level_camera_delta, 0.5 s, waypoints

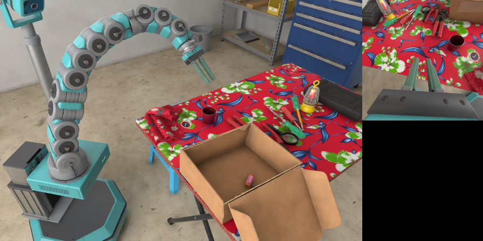R 115 539 958, 58 69 -44, -72 19 -66, 20. Camera 1372, 0 62 79, 100 0 0

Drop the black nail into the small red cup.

R507561514485485516500
